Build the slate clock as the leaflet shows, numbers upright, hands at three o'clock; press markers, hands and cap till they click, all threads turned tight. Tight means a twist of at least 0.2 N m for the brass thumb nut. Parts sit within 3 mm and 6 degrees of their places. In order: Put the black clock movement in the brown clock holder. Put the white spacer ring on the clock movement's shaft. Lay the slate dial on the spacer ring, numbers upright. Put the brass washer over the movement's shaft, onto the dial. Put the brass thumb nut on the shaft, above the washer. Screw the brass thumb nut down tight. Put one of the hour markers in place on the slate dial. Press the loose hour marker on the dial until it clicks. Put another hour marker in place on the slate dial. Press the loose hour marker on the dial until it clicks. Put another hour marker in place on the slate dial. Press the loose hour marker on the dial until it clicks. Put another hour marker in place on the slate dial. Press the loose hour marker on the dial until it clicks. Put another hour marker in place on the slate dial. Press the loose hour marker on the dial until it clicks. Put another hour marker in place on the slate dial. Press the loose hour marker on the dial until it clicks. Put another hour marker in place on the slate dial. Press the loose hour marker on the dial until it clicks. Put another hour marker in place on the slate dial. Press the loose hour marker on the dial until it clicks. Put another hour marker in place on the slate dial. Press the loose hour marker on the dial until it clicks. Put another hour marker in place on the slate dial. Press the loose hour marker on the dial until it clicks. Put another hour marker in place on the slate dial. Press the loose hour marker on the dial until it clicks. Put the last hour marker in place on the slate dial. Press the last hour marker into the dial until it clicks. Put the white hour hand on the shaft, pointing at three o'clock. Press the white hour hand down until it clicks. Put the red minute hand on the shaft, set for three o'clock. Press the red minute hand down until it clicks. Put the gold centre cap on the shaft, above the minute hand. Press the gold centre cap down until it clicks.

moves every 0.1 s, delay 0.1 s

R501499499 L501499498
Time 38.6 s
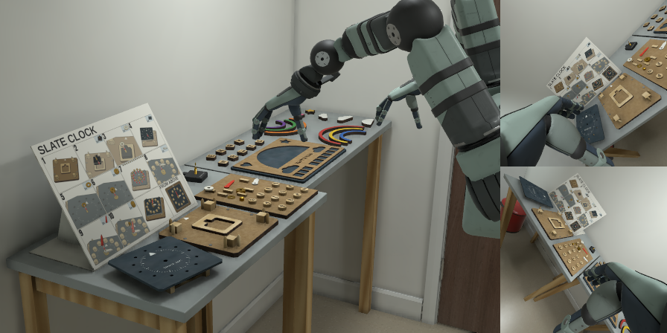C520 R593627682499600500405499530080t513490603i518589604m503590605r489590602e613535631 L517615613500600500595499470081t513510603i518411604m503411605r489410602e568546545

B502500499
B509500497
L500500499 B518499494
B527498491
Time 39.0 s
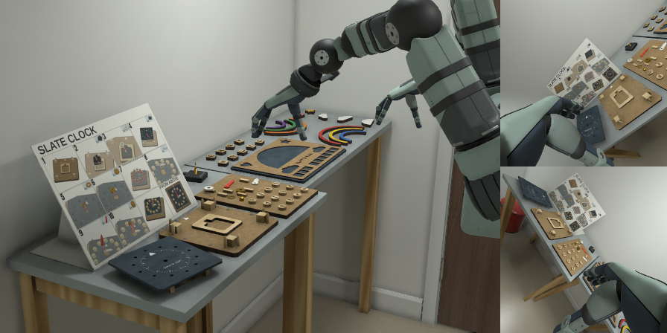C520 R593627683499600500405499531080t513490603i518589604m503590605r489590602e612535631 L515615614500600500595500469081t513510603i518411604m503411605r489410602e567546546

B534498488
B541498485
B547498483
B551497482
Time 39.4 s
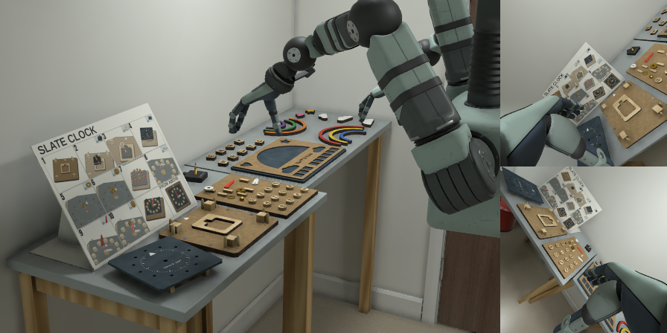C520 R582627691499600500406499535080t513490603i518589604m503590605r489590602e601536638 L502615625500600499594499465081t513510603i518411604m503411605r489410602e553546554

R500499498 B553497481
B556497481
B556497481
B555497481
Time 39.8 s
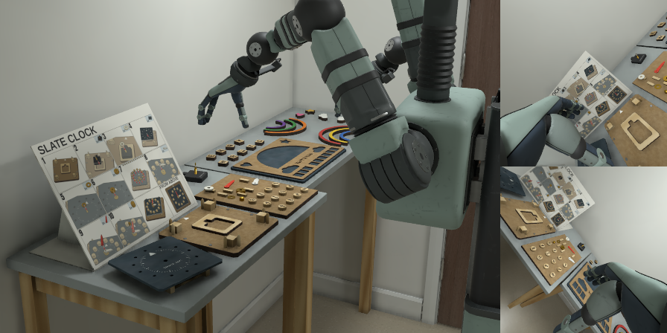C520 R567627703499600500408499540080t513490603i518589604m503590605r489590602e583535648 L483615642500600499592499460081t513510603i518411604m503411605r489410602e531546567

B551497482
B547497483
B542497485
B535498488
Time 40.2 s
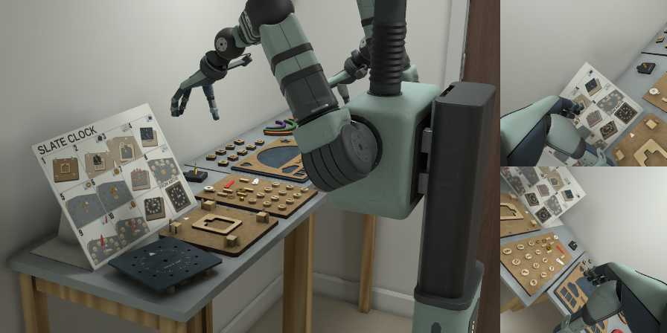C520 R554627715500600500411500545080t513490603i518589604m503590605r489590602e567535659 L467615658501600499589499455081t513510603i518411604m503411605r489410602e510545581

B528499490
B519499493
B510500496
hold
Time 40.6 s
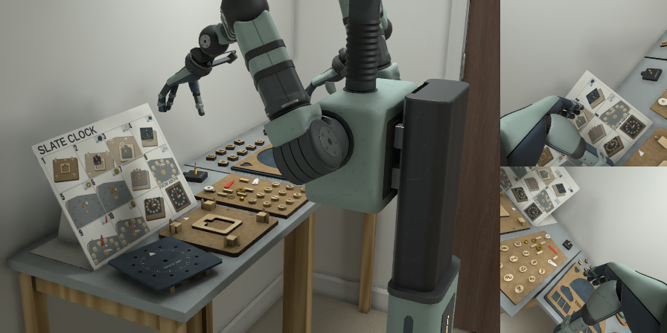C520 R547628721500600500412500547080t513490603i518589604m503590605r489590602e559535666 L459616667501600499588499452081t513510603i518411604m503411605r489410602e499545590

hold
hold
hold
hold
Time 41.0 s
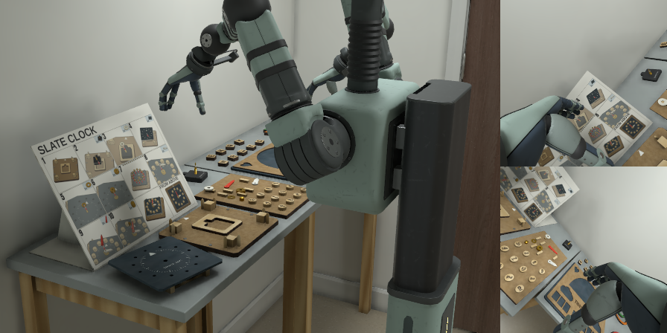C520 R548627720499600501412499547080t513490603i518589604m503590605r489590602e558535666 L460615666500600500588500452081t513510603i518411604m503411605r489410602e498545590

hold
hold
hold
hold
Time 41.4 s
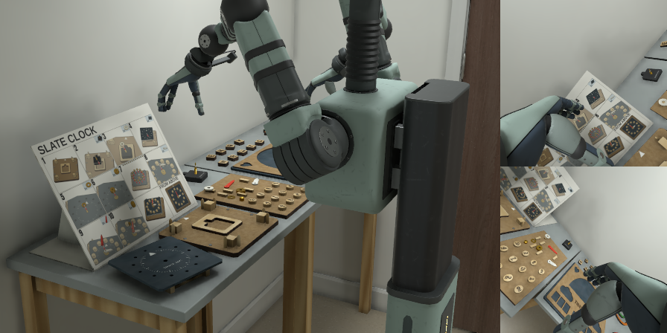C520 R548627721500600500412500547080t513490603i518589604m503590605r489590602e558535666 L460615667500600499588499452081t513510603i518411604m503411605r489410602e498546590

hold
R491499501500499500500e487505503 L497500491501495497500t500497501i500503501m500503500r500503500
R482499503500498500500e476509504 L494500482501490493500t500494501i500506501m500507500r500507500
R472500504500498500500e474510502 L491500473501488492500t500491501i500509501m500510500r500510500
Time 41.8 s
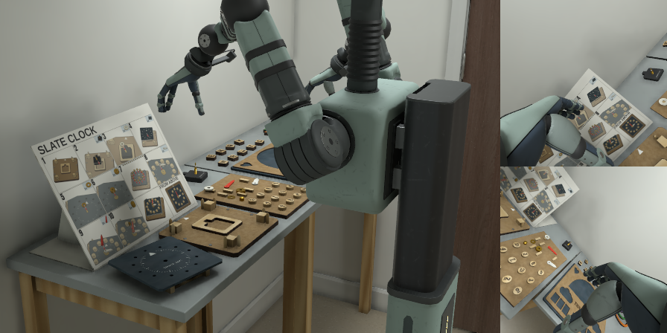C520 R546627721500600500411500546080t513490603i518589604m503590605r489590602e556536667 L459615664504600500590497457081t513509604i518413605m503412605r489412602e497545590

R464500505500498500500 L490500465501488492500t500489500i500510500m500511500r500510500
R457498507501498500500 L489499457502489492500t500489500i500510500m500511500r500510500
R451498509501498500500 L488498451502489493500t500489500i500510500m500511500r500511500
R448499509500498501500 L486499448501488493500t500489500i500511500m500511500r500511500
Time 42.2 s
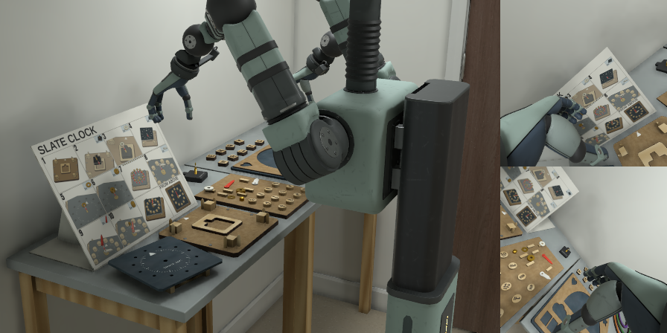C520 R528627724500600500410500544080t513490603i518589604m503590605r489590602e545540666 L455615649515599504595486473058t513496605i518426605m503426605r490425602e492543579

R447500509500498501500 L486500449501488492500t500489500i500511500m500511500r500511500
R448500510501498500500 L487500450501489492500t500489500i500511500m500511500r500511500
R448499510501498500500 L486499449501489492500t500497500i500502500m500501500r500506500
R448499510501498501500 L486499448501488492500t501484497i500510498m500505499r500505500
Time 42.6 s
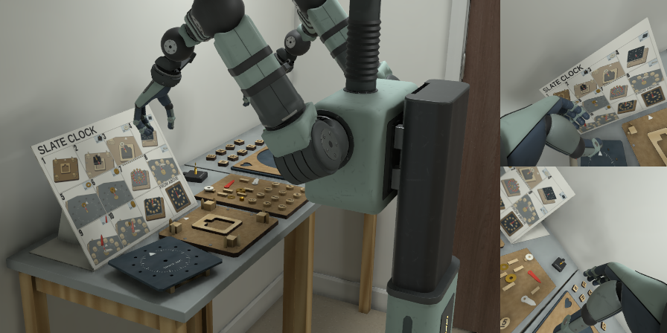C520 R505627729501600500409501541080t513490603i518589604m503590605r489590602e535546665 L449615627525596510596476490032t513483605i518439606m503439605r490438602e487542560

R448499510501498501500 L487500448501488492500t500500499i500503500m500503500r500502500
R448499510500498501500 L487500449500489492500t500499500r500502500
R448499511500498501500 L486500449500489493500t500493498i500504499m500502499e496510467
R449500512 L487500450501488493500t502478493i500512496m500505498
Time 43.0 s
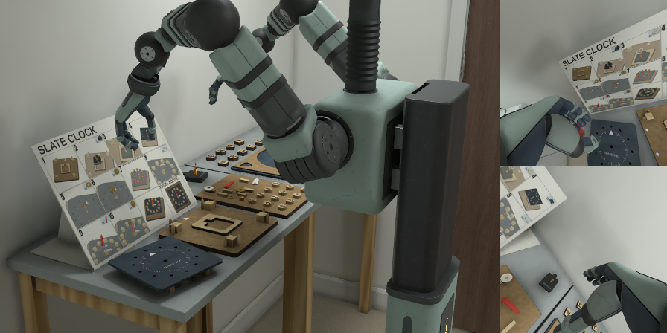C520 R481627733500600500407500538080t513490603i518589604m503590605r489590602e529552669 L443615604535592517593464506025t513479604i518443605m503442605r490441602e486545543

R450502511501498500500 L487502450501488492500t500501501i500499500m500500501
R456513509 L488510453501488492500m500499501
R465528508500498501500 L490521460501489493500
R480541505500498501500 L494535476501489493500
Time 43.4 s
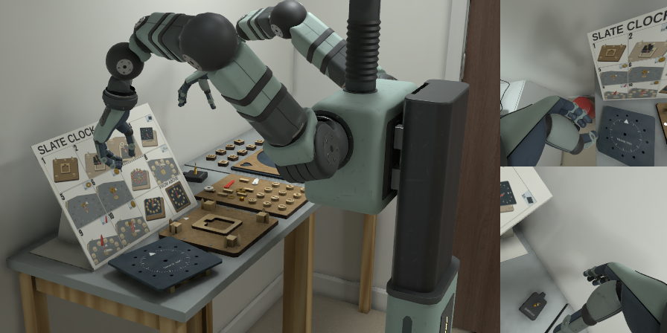C520 R459632737501600500406501535080t513490603i518589604m503590605r489590602e524562678 L438619583541587526585453522020t513475604i518444605m503443605r490442602e485550529

R494550502501498501500 L498546490500488492500
R501552500501497501500 L500550497500488493500
R503550500 L501551499501488493500
R503541500500498500500 L501549499502489493500
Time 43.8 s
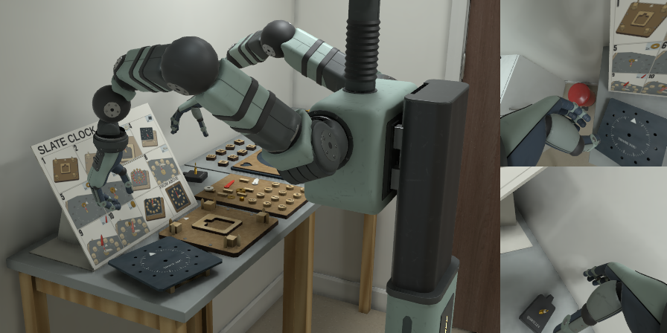C520 R456653738500600500405500532080t513490603i518589604m503590605r489590602e519575683 L436639579546582535574443536023t513478605i518443605m503443605r490442602e478559525

R502531499500498500500 L501546499502489493500
R502521499500498500500 L501537499501488493500
R502514500500498500500 L501528499501488493500
R502507500 L501519499501488493500
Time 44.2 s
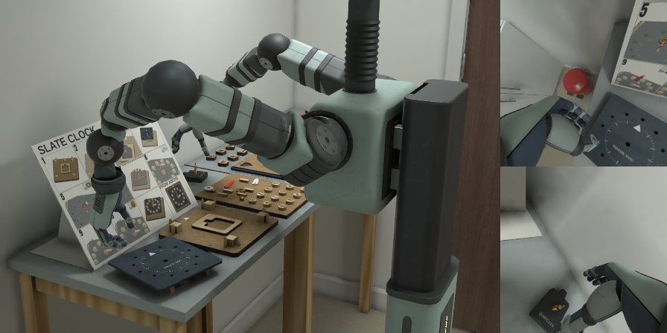C520 R456666738500600500404500529080t513490603i518589604m503590605r489590602e517583686 L436657579548575545560435546023t513478605i518443605m503442605r490442602e470568526

R502501500 L502513499501489493500
L502506499501494496500
hold
hold
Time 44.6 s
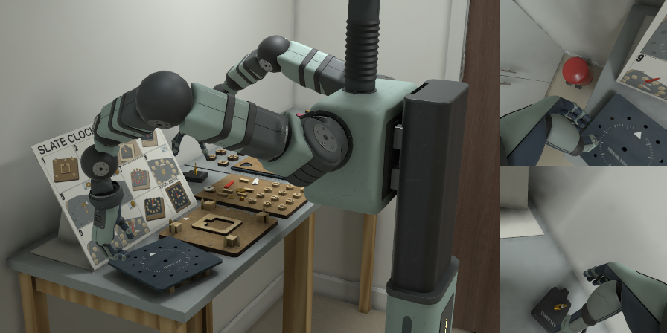C520 R456667738500600500404500528080t513490603i518589604m503590605r489590602e516585687 L436662579548571552548429552023t513478605i518443605m503442605r490442602e467573526

L501499501500500500500
hold
L501499500
hold
L502498499
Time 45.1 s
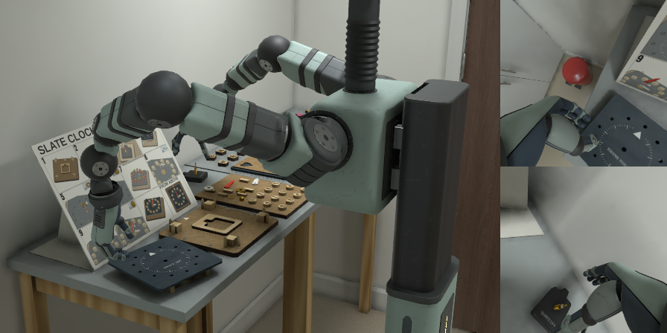C520 R456667738500600500404500528080t513490603i518589604m503590605r489590602e516585687 L436662579548571552548429552023t513478605i518443605m503443605r490442602e467573527

R502499500 L503498499
hold
R502499500
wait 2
R504511499500499500500r500497500
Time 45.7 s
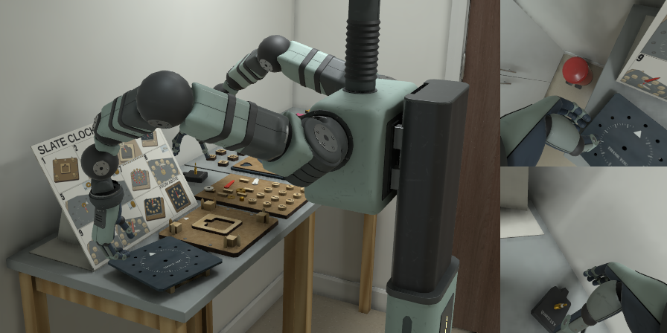C520 R456667738500600500404500528080t513490603i518589604m503590605r489590602e517584687 L437662579548571552548429552023t513478605i518443605m503442605r490442602e467573526

R506524498t500506502i500497501m500498500
R505529498t500501500i500499500m500499500r500499500
R503526499501499501500t500504501i500498501m500499500r500499500
R502521499t500499500m500498500
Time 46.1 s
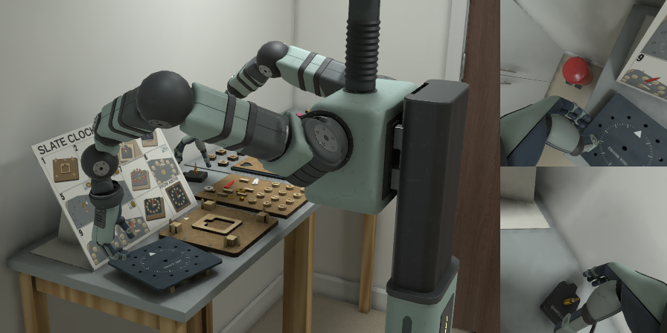C520 R458675737500600500404500528080t513493604i518587605m503589605r490587602e516589688 L437662579548571552548429552023t513478605i518443605m503443605r490442602e467573526

R501514499500500500500
R501506500
hold
Rr500501500
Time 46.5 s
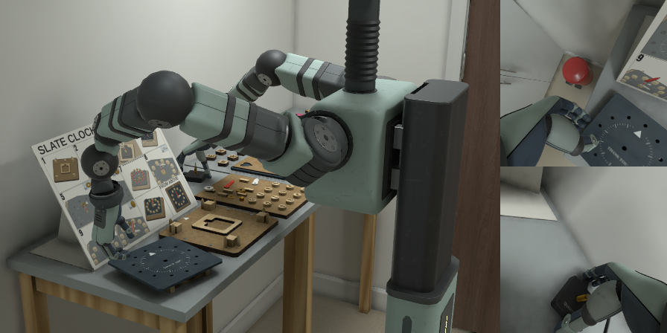C520 R458682737500600500404500527080t513492604i518587605m503587605r490587602e515594689 L437662579548571552548429552023t513478605i518443605m503443605r490442602e467573526

R501499499t500503500i500499500m500498500r500499500
Rt500507500i500495500m500495500r500495500
Rt500506500i500492500m500492500r500491500
Rt500506500i500495500m500495500r500495500
Rt500505500i500495500m500495500r500495500
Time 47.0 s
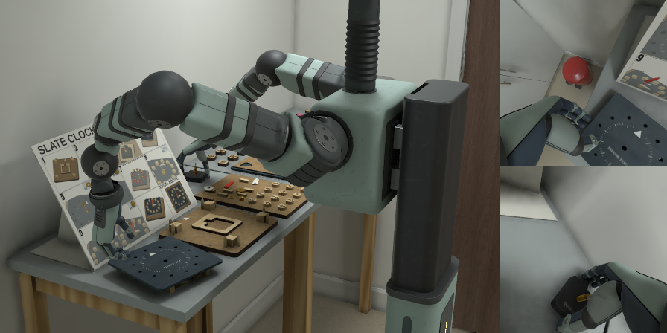C520 R458682737500600500404500527071t513498604i518581605m503582605r490582602e515594689 L437662579548571552548429552023t513478605i518443605m503443605r490442602e467573526

Rt500505501i500498500m500499500r500495500
Rt500513501i500493501m500497500
Rt501522500i500489501m500495500
Rt501524499i500487501m500493500
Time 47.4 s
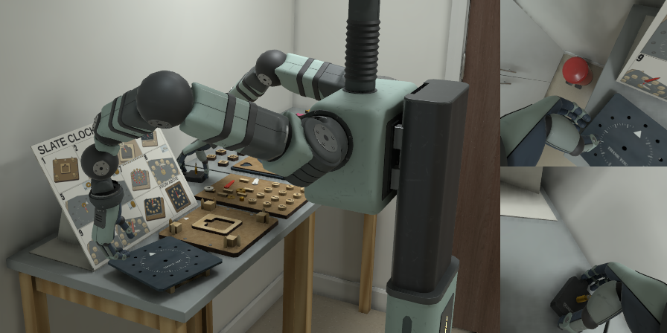C520 R458682737500600500404500527066t513501605i518579605m503580605r490575602e515594689 L437662579548571552548429552023t513478605i518443605m503443605r490442602e467573526

Ri499486501m500492500r500499500e503500505
R502500500i499491500m501487500r500498500e508496512
Rm502484499e512493515
R502500500i499495499r500498500e513495517
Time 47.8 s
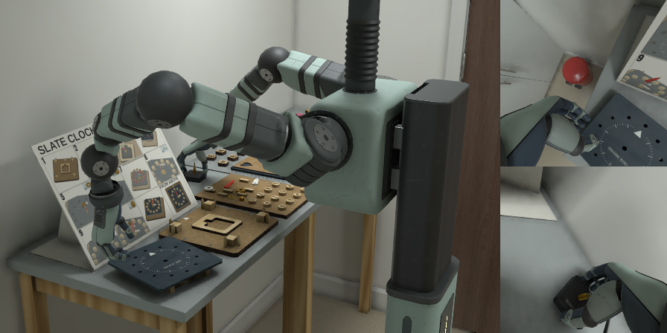C520 R457682737500600500404500527058t514506605i519571606m502583605r490574602e517592691 L437662579548571552548429552023t513478605i518443605m503442605r490442602e467572526

Rt499517498i499496499e513497516
Rt499515499i499497500m502490500e513498515
R501500499t498512499i498500500m502491500e514500516
Rt498507500i498502500m502492500e514502516
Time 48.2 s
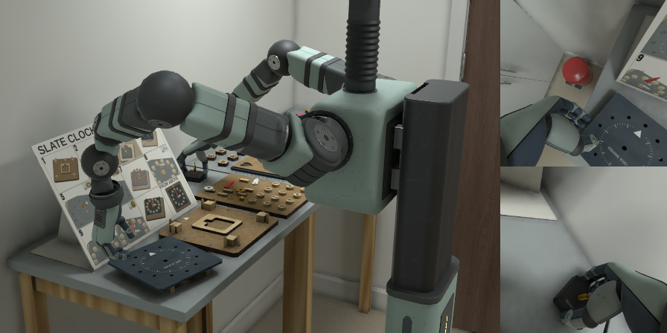C520 R457682737500600501404500527059t513505605i519571606m502582605r490572602e523589697 L437662579548571552548429552023t513478605i518443605m503442605r490442602e467573526

Rt499505500i499503500m502493500e513504515
Rt499504500e514506515
R502501499t500505500i499501500m502490500e513508514
Rt500510500i499498500m502487500e513509513
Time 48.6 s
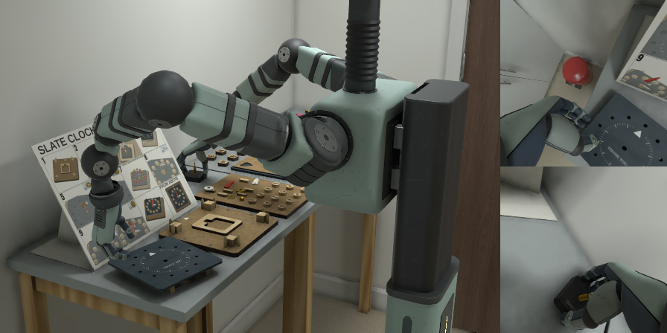C520 R457682737500600501404500527061t512505605i518573606m503583605r490572602e530589704 L437662579548571552548429552023t513478605i518443605m503443605r490442602e467572526

Rt500513500i499496500m502486500e511511512
Rm502487500e512512511
R501496500i499498500m502491500r500499500
R501489500t500512500i499499500e505499503
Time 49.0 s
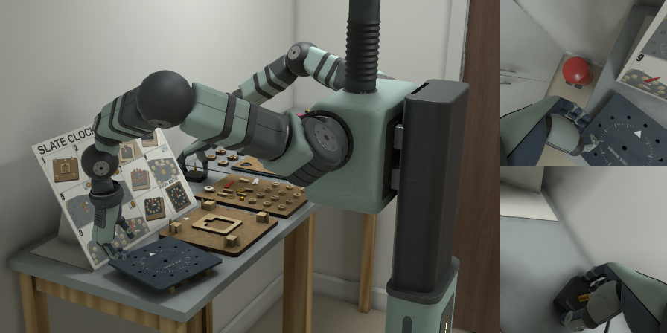C520 R458682737500600501404500527060t512504605i518572606m503581605r490572602e536592710 L437662579548571552548429552023t513478605i518443605m503443605r490442602e467572526

R501480497m501490500 L501499500
R503472493500501500500m501487500
R506474479500503500500
R510483462500504500500t501513500
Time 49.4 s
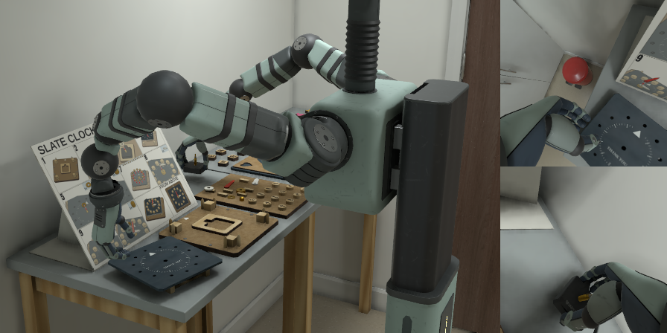C520 R458673735500600501404500529060t512504605i518572606m503582605r490572602e539588711 L437662579548571552548429552023t513478605i518443605m503442605r490442602e467573526

R513492450500503500500t501514500i498498500
R513497447500503500500t501516499i498497499
R513499446500504500500t500516499
R514499447500504500500t500517499i499497500m502487499
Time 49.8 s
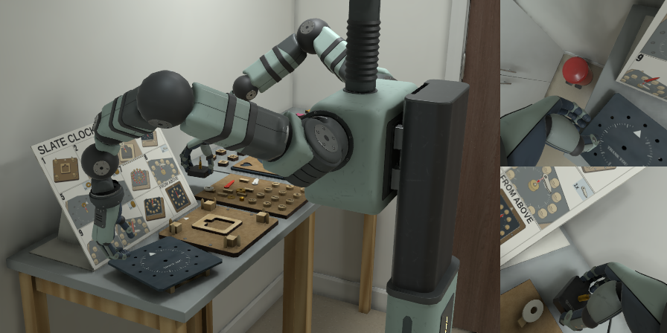C520 R464670713499600501406499534059t513504605i518572606m503581605r490572602e542577709 L437662579548571552548429552023t513478605i518443605m503442605r490442602e467573526

R514499447499503500500t500513499i499498500m502491500
R514499447499503500500t499510500i499500500m502492500e485492485
R514499447500504499500t499507500i499501500e480493481
R514499447500504500500t499506500i499501500m502492500
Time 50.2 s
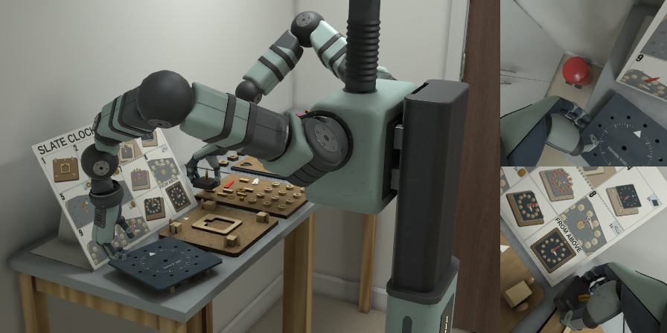C520 R470670690499600500408499539060t513505605i518572605m503582605r490572602e538572703 L437662579548571552548429552023t513478605i518443605m503443605r490442602e467572526

R513499447500503500500t499505500i499501500m501493500
R513499447500503500500t499508500i499500500m501489500
R514499448500504500500t500510500i499499500m501488500
R514499449500504500500
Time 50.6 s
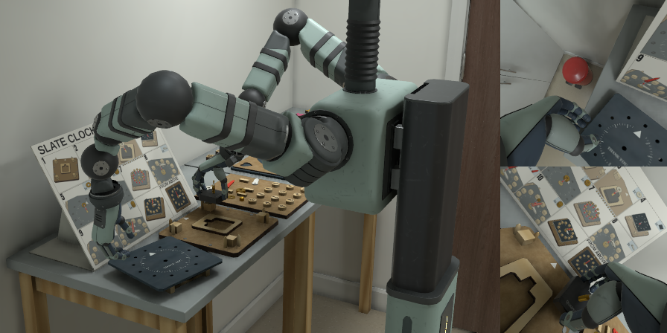C520 R475670667500600500410499543060t513504605i518573606m503582605r490572602e526569689 L437662579548571552548429552023t513478605i518443605m503443605r490442602e467572526

R512503456500503500500m501491500
R509509468500503500500m501492500
R506513482
R503513493t499508500i499501500m502493500
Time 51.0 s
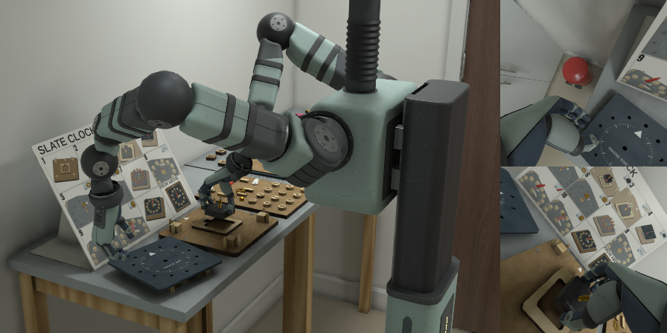C520 R480673649500600501412500547060t513504605i518572606m503581605r490572602e516569670 L437662579548571552548429552023t513478605i518443605m503443605r490442602e467572526

R502509499
Rm502491500
Rt500510500i499499500m501488500
R501499500t500511500i499498500
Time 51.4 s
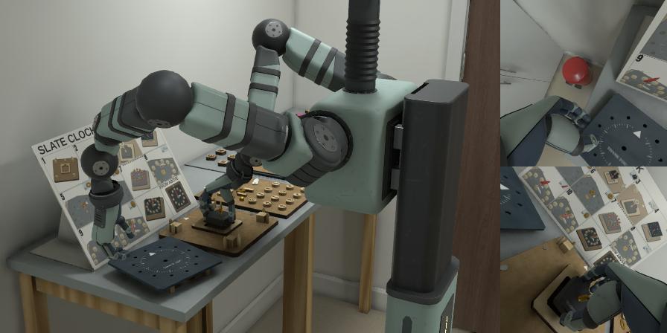C520 R480676649500600500412500548060t512504605i518573606m504582605r490572602e513572667 L437662579548571552548429552023t513478605i518443605m503442605r490442602e467572526

Rt500512500
R500501500i499499500m501490500
R498502500499500500500t500511500m501491500
R498503500
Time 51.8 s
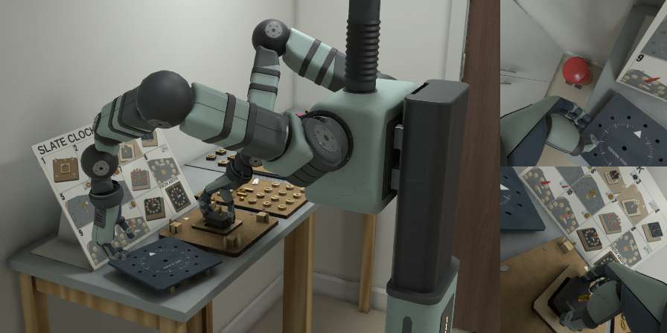C520 R480677648500600500412500548060t512504605i518572606m503581606r490572602e513572667 L437662579548571552548429552023t513478605i518443605m503443605r490442602e467572526

R500504500i499500500m501489500
R501504500
R501504500
R501505500
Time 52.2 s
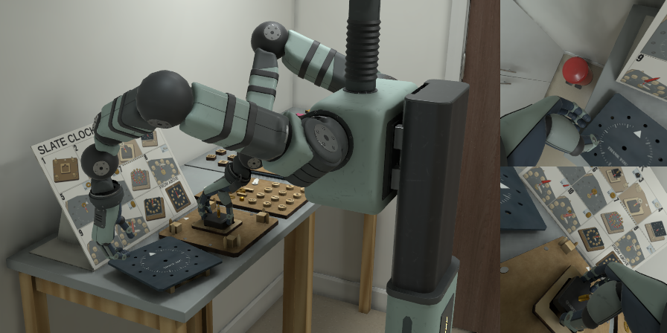C520 R479678648500600500412500548060t512504605i517572606m503581605r490572602e513573667 L437662579548571552548429552023t513478605i518443605m503442605r490442602e467572526

R502505501i499499500
R502504501t500505500m500495500
Rt500501500i501500500m499500500
Rt500499500i500501500m500501500r500501500
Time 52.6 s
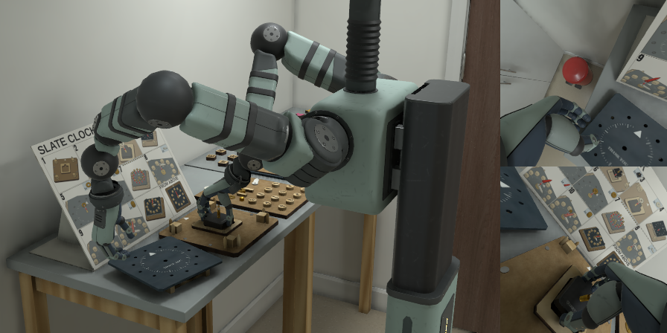C520 R479679648499600500412500547061t512503604i517572606m504581605r490572602e512574667 L437662579548571552548429552023t513478605i518443605m503443605r490442602e467572527

Ri500502500
Rm500501500r500502500
Rt500499500i500503500m500502500r500503500
Rt500494500i500509500m500506500r500506500
Rt500491500i500515499m500508500r500511500
Ri500517498m500507500r500510500
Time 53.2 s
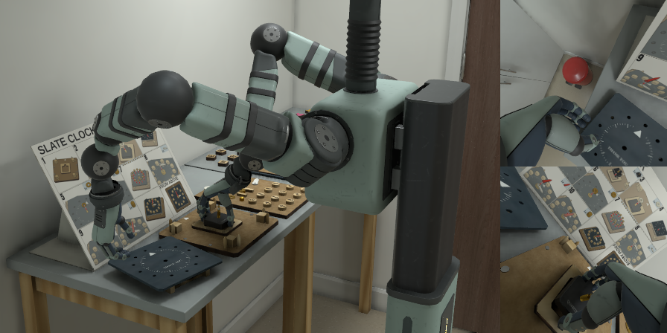C520 R479679648499600500412499547070t512498605i518576606m504586605r490577602e512574667 L437662579548571552548429552023t513478605i518443605m503442605r490442602e467572527

Ri500512497m500503500r500507500
R502495500
R502487500i500499500m500497500
R502480500t500502500m500498500
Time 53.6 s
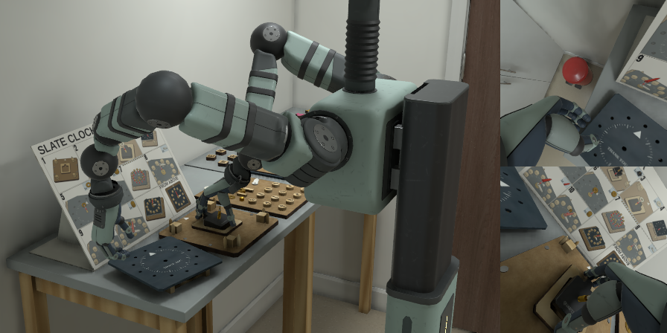C520 R479678648500600500412500548080t512493604i518589604m503591605r490586602e512574667 L436662579548571552548429552023t513478605i518443605m503442605r490442602e467572526

R501475500t500509502i500496501m500496500e511484507
R501476500t501500500i500499500m500499500
R501479501t501500500i500501500
R501485501t500495499m500498500
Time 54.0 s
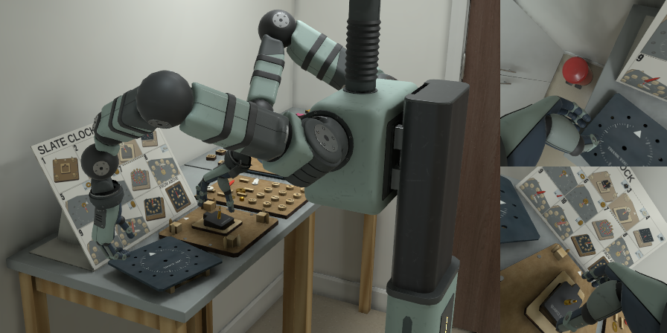C520 R479668648500600500412500548076t513497605i517582606m503588605r490586602e517567669 L437662579548571552548429552023t513478605i518443605m503443605r490442602e467572526

hold
hold
hold
hold
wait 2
